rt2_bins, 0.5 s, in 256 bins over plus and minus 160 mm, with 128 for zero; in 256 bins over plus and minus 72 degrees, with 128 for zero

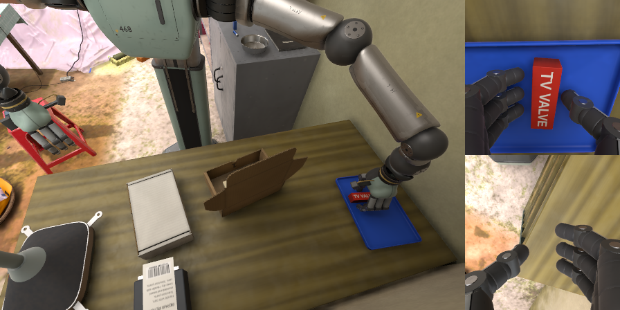R 393 -266 142, 6 12 -99, 64 76 13, 30, tips 0 -24 145, 23 23 146, 0 23 146, -23 23 146. L 451 733 26, -1 7 -100, -99 -12 0, 41, tips 0 30 145, 23 -28 147, 0 -28 147, -23 -28 147. Base. Camera 760 295 674, -57 -2 -82, -7 100 2

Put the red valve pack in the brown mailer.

0 128 128 128 128 128 128 195 128 128 128 128 128 128 128 128 128 128 128 128 127 128 128 128 128 128 193 128 125 128 128 132 128 128 132 128 128 132 128 128 128 128
